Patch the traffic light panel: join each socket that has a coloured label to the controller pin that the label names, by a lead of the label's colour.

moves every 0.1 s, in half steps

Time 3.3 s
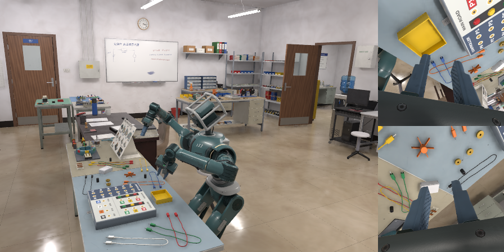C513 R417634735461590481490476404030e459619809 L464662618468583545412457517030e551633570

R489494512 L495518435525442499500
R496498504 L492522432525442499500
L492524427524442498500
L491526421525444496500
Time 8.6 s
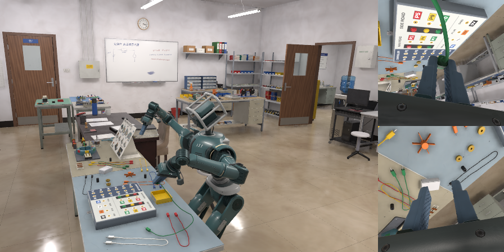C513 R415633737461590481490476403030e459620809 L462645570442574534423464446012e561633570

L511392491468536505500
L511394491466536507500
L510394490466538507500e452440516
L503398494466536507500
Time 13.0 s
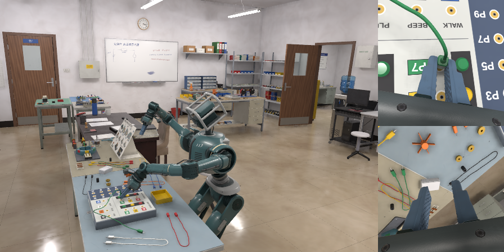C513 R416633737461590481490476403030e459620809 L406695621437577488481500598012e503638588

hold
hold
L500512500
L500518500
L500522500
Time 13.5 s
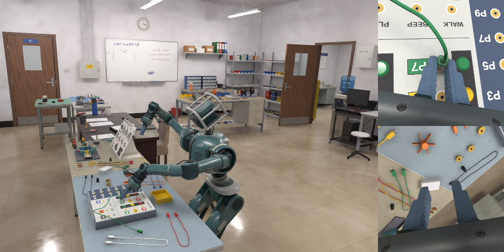C513 R416633737461590481490476403030e459620809 L407696621437577488481500598012e503638588

L500522500
L501528499
L501532499
hold
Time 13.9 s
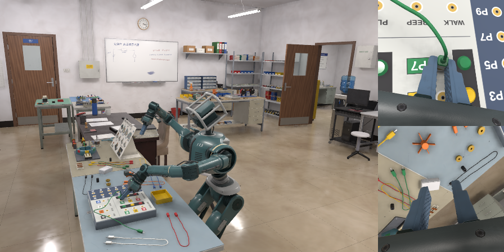C513 R416633737461590481490476403030e459620809 L407698621436576488481500598012e503639587

hold
hold
L500514500
L500506500
L500500500
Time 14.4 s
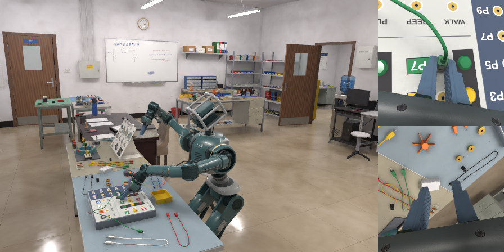C513 R415633737461590481490476403030e459620809 L407698621437577488481500598012e503639588

L500494500
hold
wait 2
L500500500
hold
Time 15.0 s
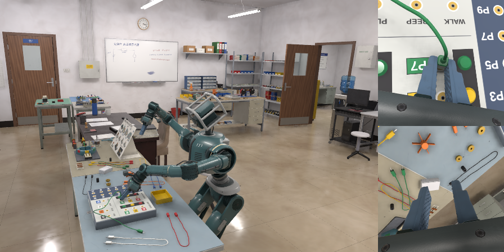C513 R415633736461590481490476403030e459620809 L406698621438577488481500598012e503639588

hold
hold
L500500500500500500510
L500500500500500500509
hold
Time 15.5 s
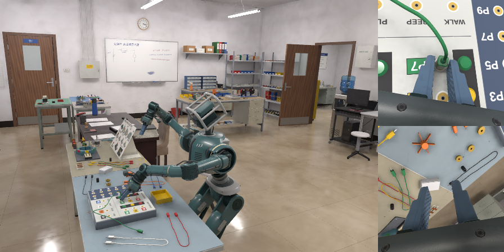C513 R416633736461590481490476403030e459620809 L406698621437577488481500598020e503639588

hold
L504494501
L516478504
L526456505
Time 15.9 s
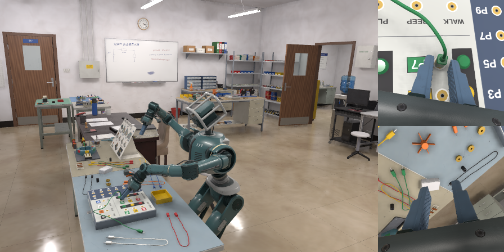C513 R415633736461590481490476403030e459620809 L408696621437577488481500598021e504638587

L531432504
L528412505500498500500
L523400505
L519404504500500500500
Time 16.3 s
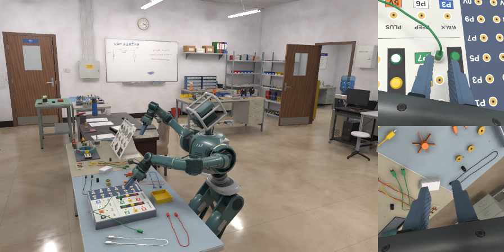C513 R416633736461590481490476403030e459620809 L414678622437577487481500598021e509629585

L514414502500502500500
L509430503
L504450501
L503468500
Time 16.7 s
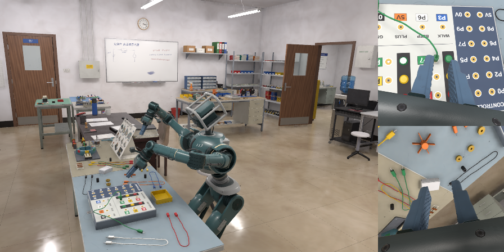C513 R416633737461590481490476403030e459620809 L416663623437577488482500598021e511623585

L503488500
hold
hold
hold
B500503504
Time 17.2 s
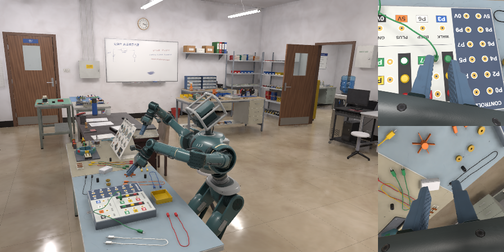C513 R415633736461590481490476403030e459620809 L416661622437577488481500598021e511622585

B501509511
B502516521
B502523530
B502529536
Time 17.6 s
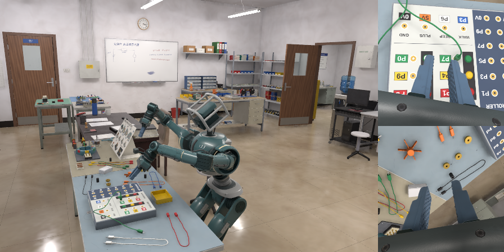C513 R416633721463590478497476403030e455620799 L425661607438577483474500597021e520622578

B503532540
B503533543
B502533543
B502531540
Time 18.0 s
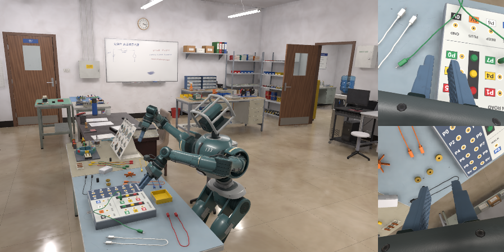C513 R421633692465590474509476403030e450620774 L443661580441577476463500593021e541622563

B502528535
B502522529
B502515520
B501507510
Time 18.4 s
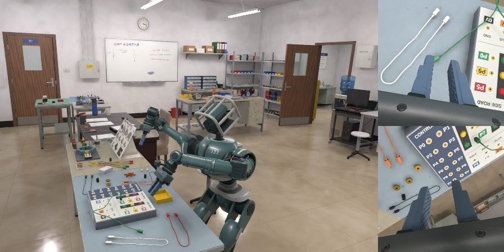C513 R425633674467590472517476404030e447620757 L456661565443577472456500590021e557622555

B501504505
B503507510
B506515521
B509523531
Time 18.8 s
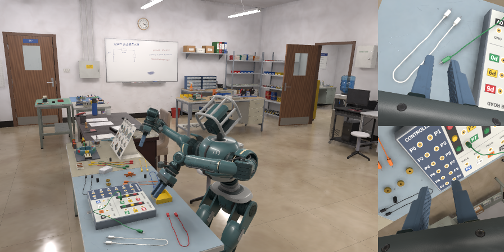C513 R426633665469590470521476405030e446620750 L462661557444577469452500588021e563622552

B511529538
B512533542
B512534544
B512533543
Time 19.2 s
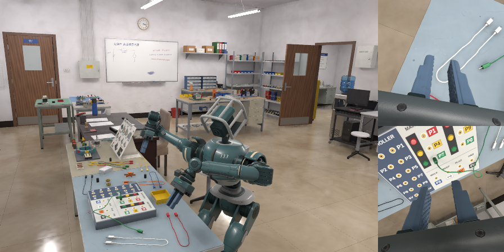C513 R435633635473590466532476409030e443620723 L484661532448577462441500581021e583622541

B511530539
B509525533
B507518525
B504510515
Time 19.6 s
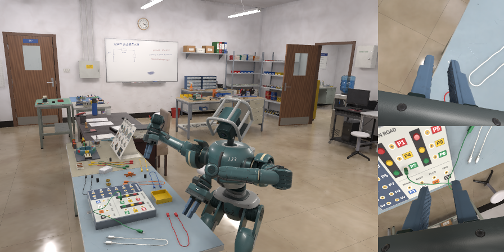C513 R443633615476590464541476412030e444620701 L501661517452577458434500575021e601622533

hold
hold
hold
hold
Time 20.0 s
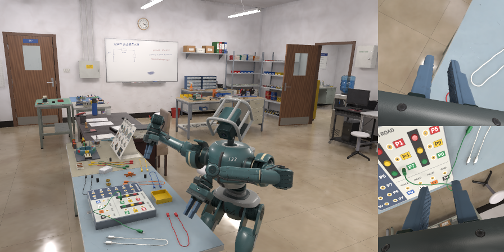C513 R443633615476590464541476412030e444620699 L502661517452577458434500575021e603622533

hold
hold
R499516486500500497500 L521492501500498500509
R499532466503502494500 L547484502503494500500
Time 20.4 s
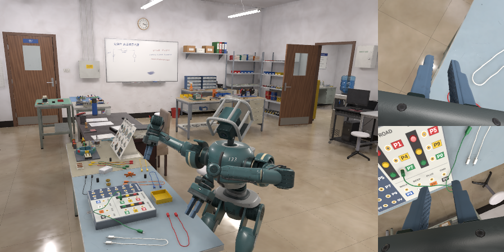C513 R443636612477591464540475412030e443620699 L505660517453577457433500574026e604622533

R499552445505506486500 L578474504506482500500
R499564428506508473500 L598470506508470500500
R497572421509512464500 L606466506513462501500
R497570421510514460500 L609466506517458502500
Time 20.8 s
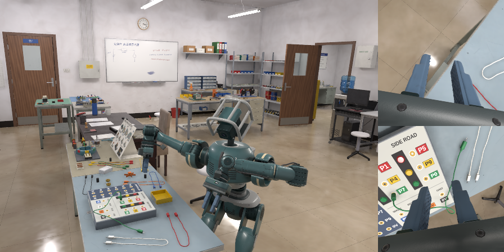C513 R443649597494596471529474408030e441617688 L525654518462580453418495557030e618620535

R497568424510516457500e490492425 L609464506519454504500
R497564427508518456500 L611464507521454503500
R497562429508520456500 L611464507524458506500
R496560431511520456500 L612464506524462509500
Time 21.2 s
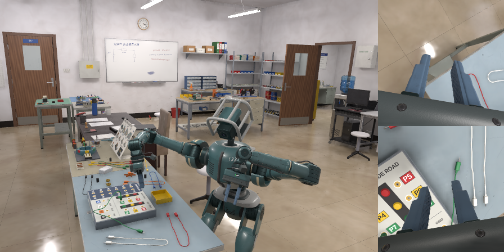C513 R442663582522595478507476403030e439617671 L549646520473585456405484527030e634619539

R497558432510522457500 L615464506523466508500e581512534
R498560435510522457500 L615464506521472506500e578516537
R498564438511524459500 L606466506517480505500
R498568441511524461500 L591472505513488504500
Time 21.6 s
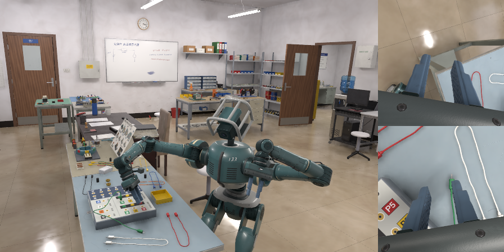C513 R442677568547586480484486402030e439625653 L572638522475589463403476507030e650623546

R501578452511524464500 L567478505
R504588463512522467500 L544484503
R508590474509518476500 L521492501
R512580484506514484500
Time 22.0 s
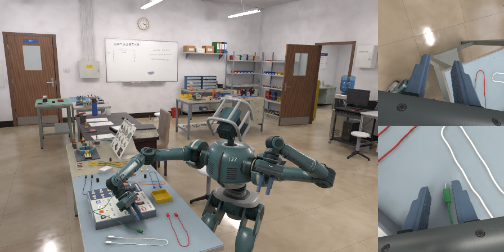C513 R443695561562576479469499405030e441639640 L580636522475590464403476506030e656627550

R511560491e505526486
R507540495
R501518499 L500500500
R501508501500500500500
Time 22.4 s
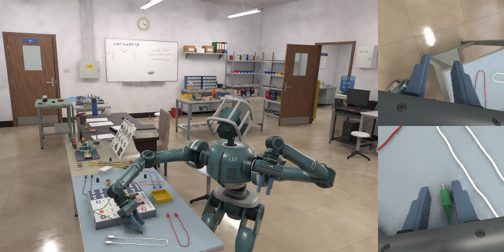C513 R445702560562575478467500406030e442643638 L580636522476590464403476506030e656626550

hold
R500500500
R500500500499500499500
R497506500497502492500
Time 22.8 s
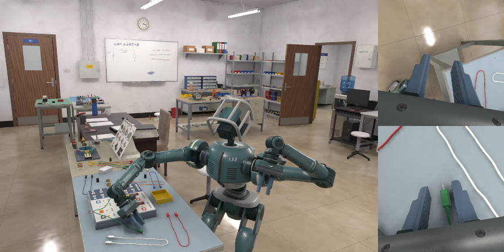C513 R445703560563574477466500406030e442644638 L580636522476590464403476506030e656626550

R494512500494502486500
R493514499494502483500
R494516500494502483500
R497520500495502487500
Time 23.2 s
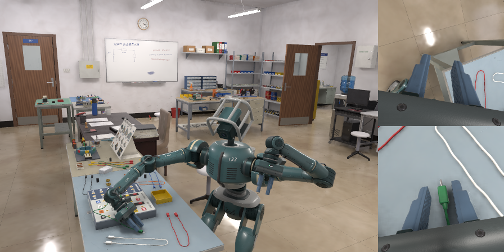C513 R443706560571565473465500406030e443650637 L580636522476590464403476506030e656626550

R500522500
R500520500
R500514500
R499508499
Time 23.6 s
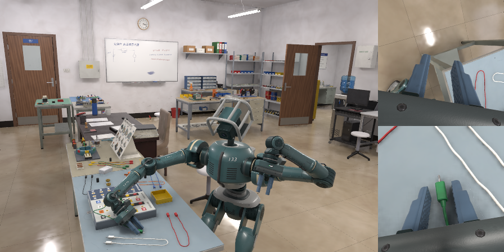C513 R444709560572564473465500406030e444653635 L580635522476590464403476506030e656626550

hold
hold
hold
R500502500501500501470
hold
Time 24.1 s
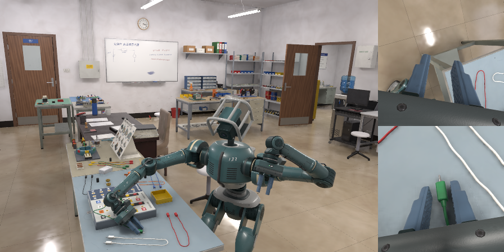C513 R444709560572564473465501406022e444653635 L580636522476590464403476506030e656626550

R499502499499502501500
hold
hold
hold
R499492499
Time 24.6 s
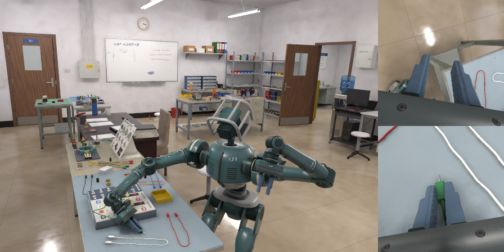C513 R444709560572564472464500407012e444653636 L580636522476590464403476506030e656626550

R500470500
R497438503500498503500
R495410509499496507500
R489392515498494511500
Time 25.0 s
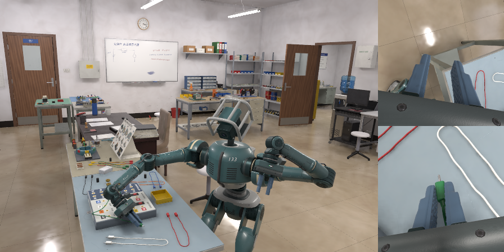C513 R443698561570566473465499406012e441646639 L580636522476590464403476506030e656626550

R485388522498492517500e490426534
R484390526495492523500e492424539
R481392529495494528500e496424545
R473400538497498533500
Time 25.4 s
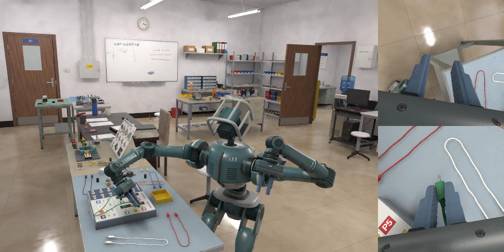C513 R439674566560576474471490405012e439630648 L580635522476590464403476506030e656626550

R465410549499502537500
R457430561501506540500
R449450573503512541500
R443470579506518541500
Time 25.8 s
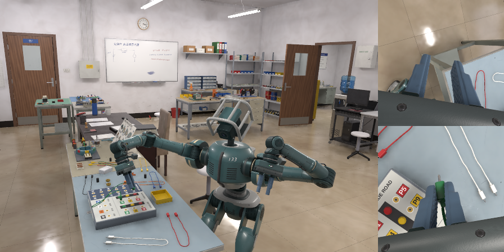C513 R430658579534590472470482406012e439619663 L580636522476590464403476506030e656627550

R441488581510524539500e504480581
R441504581516528536500e507486569
R441514581518530533500
R442518580524530530500
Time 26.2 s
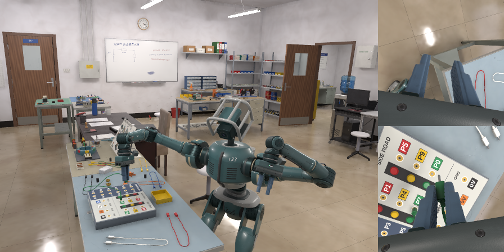C513 R417658596503597477458480412012e440617679 L580636522476590464403476506030e656626550

R443520579528532529500e500510527
R445522577532532527500
R446522576536532526500
R445522577539530525500
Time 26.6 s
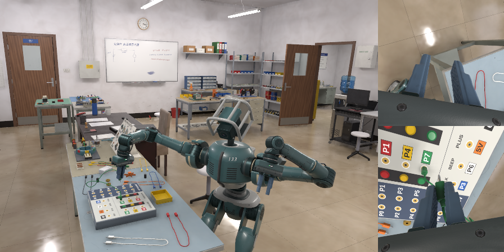C513 R405662613481598501441489420012e440618683 L580635522476590464403476506030e656626550

R443522576541526527500
R443524576538522527500
R442526580538520527500e494518497
R445542577535518524500e492528500
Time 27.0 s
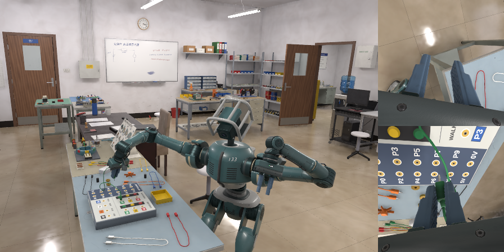C513 R393667629465588533429498430012e439619682 L580636522476590464403476506030e656627550

R452564567530514520500e489538500
R466578548520508513500e489542503
R483584525509502508500e489548503
R495574509
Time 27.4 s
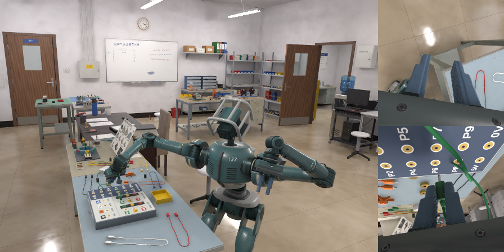C513 R385683640458577548424500435012e437628682 L580635522476590464403476506030e656626550

R499554501
R501532499499500499500
hold
hold
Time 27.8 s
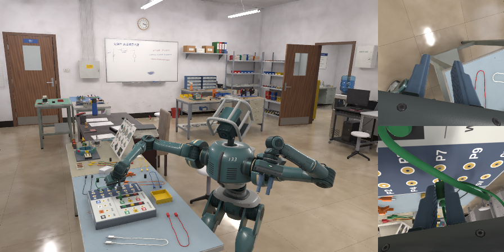C513 R385691640458577548424500435012e436631682 L580636522476590464403476506030e656626550

hold
R500500500
R497504500
R494510500
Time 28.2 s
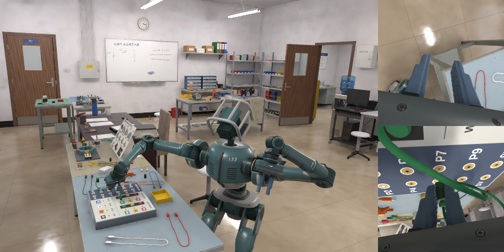C513 R385691640459577548424500435012e436631681 L580636522476590464403476506030e656626550

R494512500
R497510500
R499508499
R500508500e499510501
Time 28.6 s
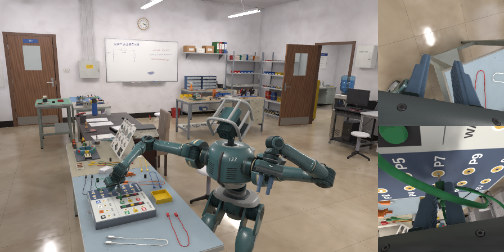C513 R384693640458577548424500435012e436632681 L580636522476590464403476506030e656626550

R500510500e499514504
R500512500
R500512500
hold
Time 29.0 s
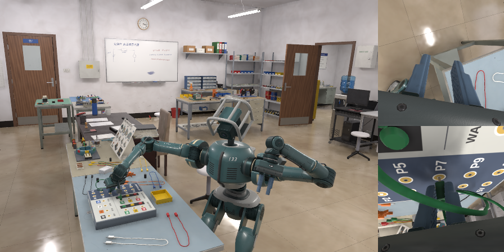C513 R385695640458577548424500435012e436634681 L580636522475590464403476506030e656626550

hold
hold
R500512500
R500518500
R500520500
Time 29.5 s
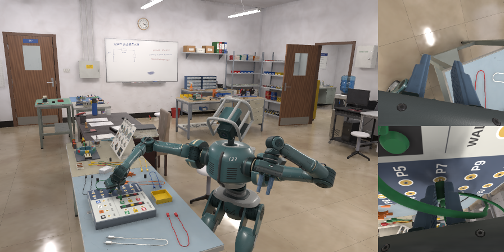C513 R385696640458577549424500435012e435634681 L580636522475590464403476506030e656626550

R500522500
R499528501
R500532503
R500534503
hold
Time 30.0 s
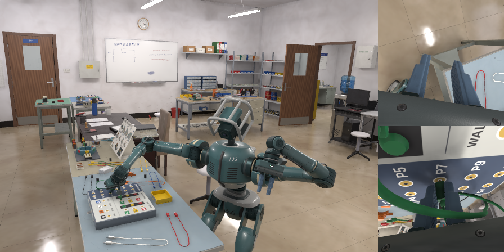C513 R385696640457576549424499435012e435634680 L580636522475590464403476506030e656626550

hold
R499534504
R499536504
hold
hold
R497536506
R497538509
hold
hold
R497542509
R497546509
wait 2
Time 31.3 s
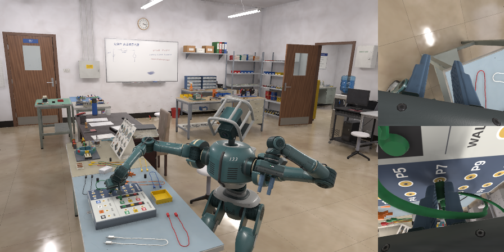C513 R385696640456576549424498435012e435635680 L581636522475590464403475506030e656626550

R499524504
R500506500498500493510
R500500500497500494506
hold
